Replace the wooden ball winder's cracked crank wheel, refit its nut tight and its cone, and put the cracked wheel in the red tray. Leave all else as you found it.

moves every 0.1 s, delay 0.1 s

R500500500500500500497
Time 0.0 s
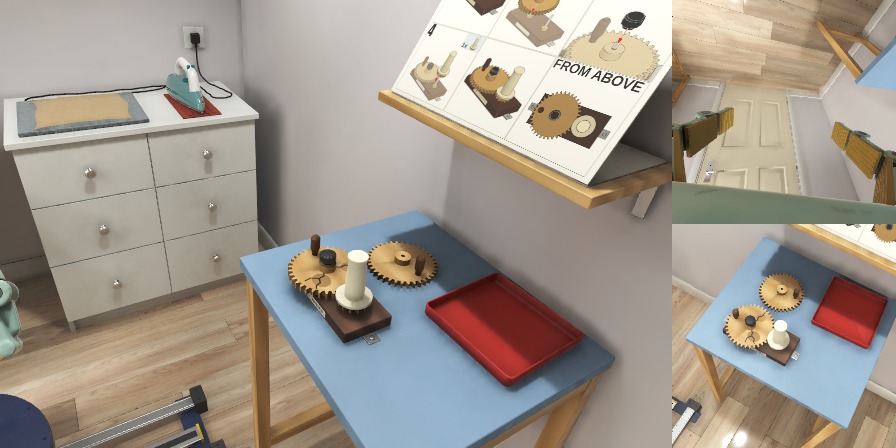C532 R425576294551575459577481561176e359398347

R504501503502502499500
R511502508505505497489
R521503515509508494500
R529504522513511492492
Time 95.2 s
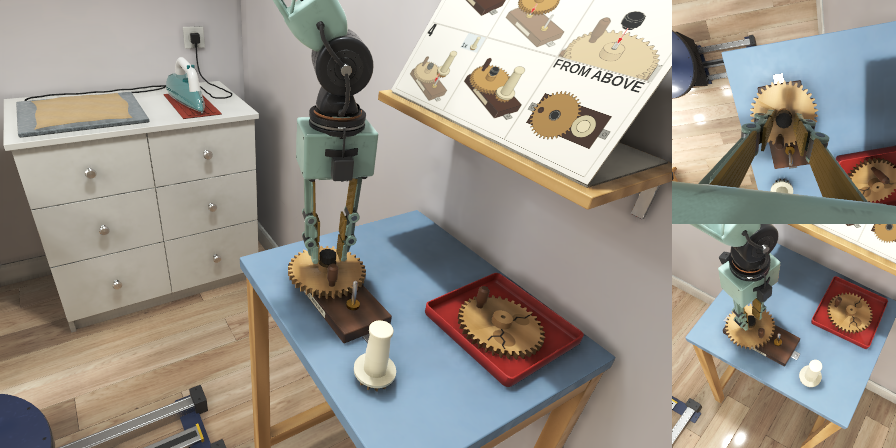C532 R505626426500600500595500530039e429451417

R500501500500460500500
R500500500500464500500
R500500500500471500500
R500500500500481500500
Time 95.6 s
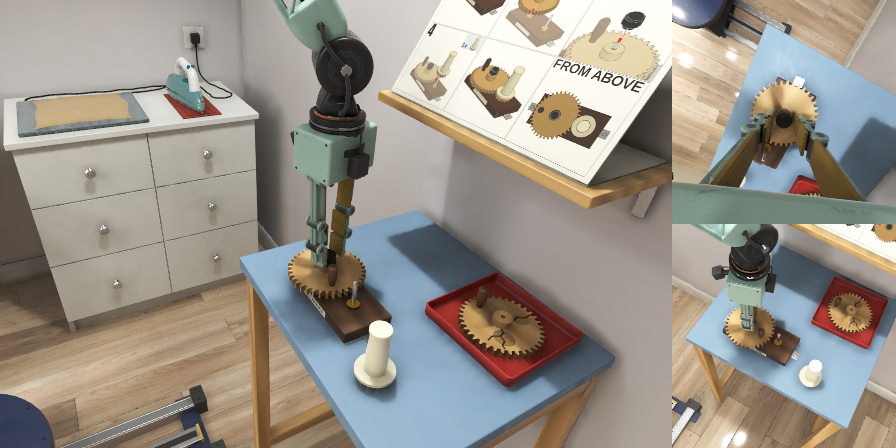C532 R505626426500600500561500579039e429452417

hold
R500500500500499500500
R500499500500500500481
hold
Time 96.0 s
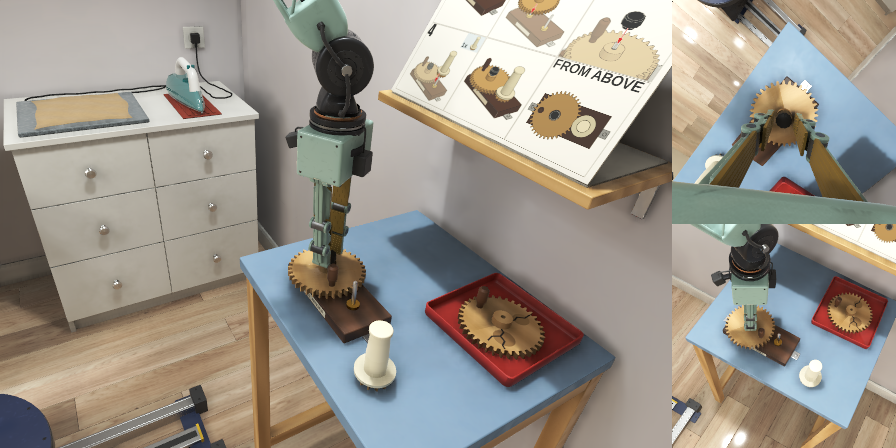C532 R505626426500600500547500588039e429452417

hold
hold
hold
hold
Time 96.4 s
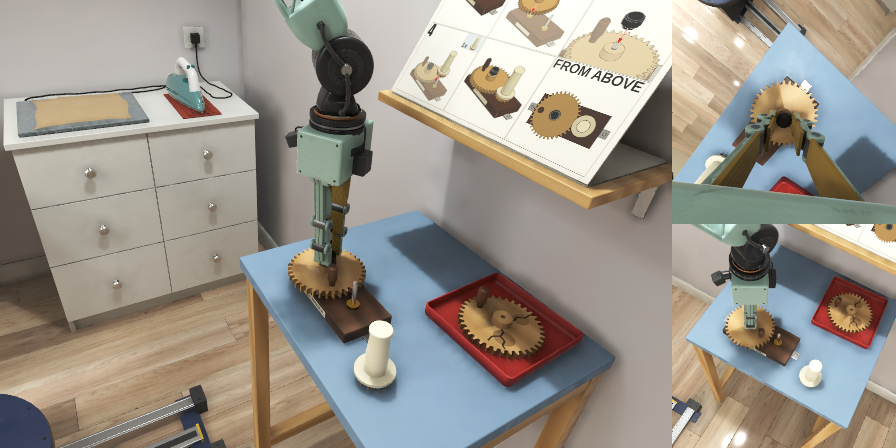C532 R505626426500600500547500588029e429451417

R500501500500502500500
R500501500500510500500
R500501500500520500500
R500501500500530500500
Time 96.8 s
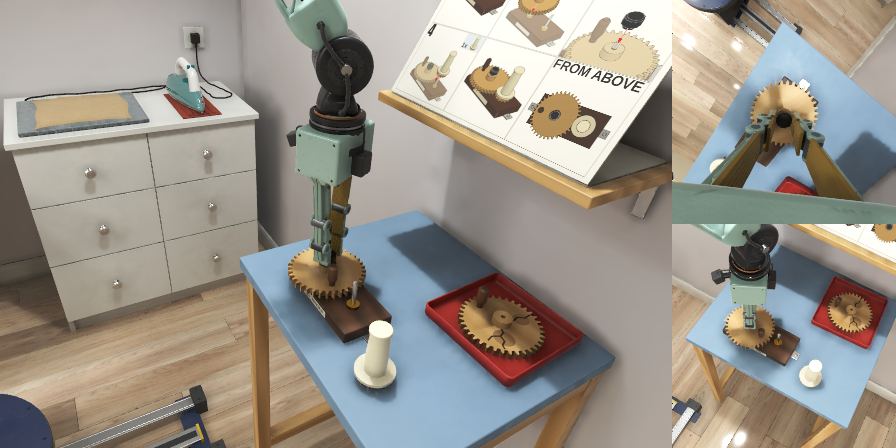C532 R505626426500600500556500583029e429452417

R500501500500537500500
R500501500500540500500
R500501500500541500500
R500501500500540500500
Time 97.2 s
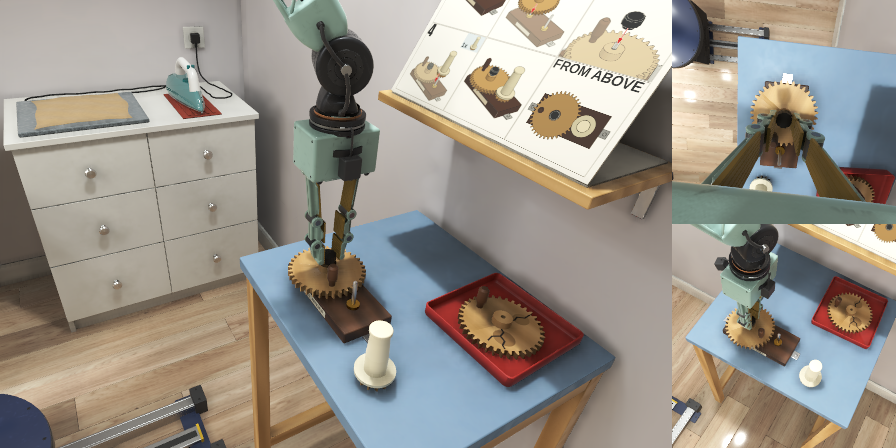C532 R505626426500600500592500540029e429451417

R500501500500540500500
R500501500500541500500
R500501500500541500500
R500501500500540500500
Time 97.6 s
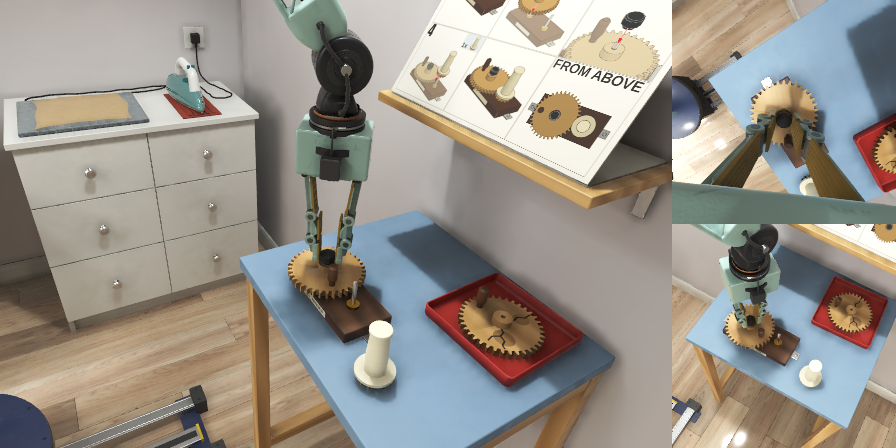C532 R505626426500600500598500479029e429451417

R500501500500540500500
R500501500500541500500
R500501500500541500500
R500501500500540500500
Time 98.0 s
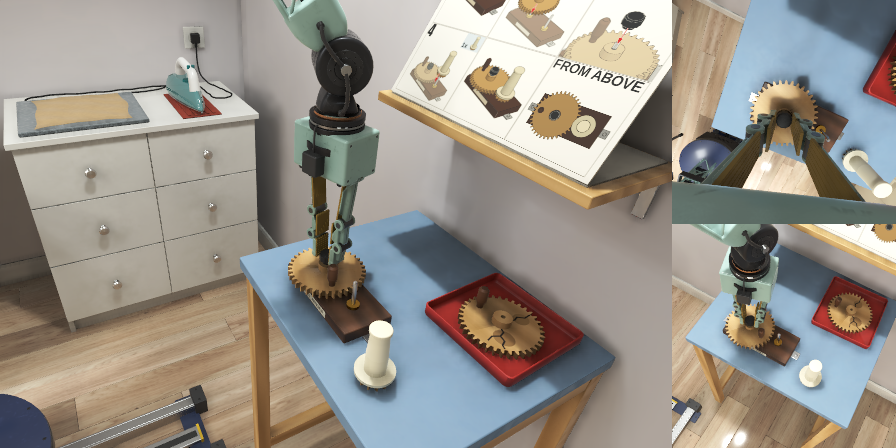C532 R505626426500600500567500426029e429451417

R500501500500540500500
R500501500500540500500
R500501500500541500500
R500501500500541500500
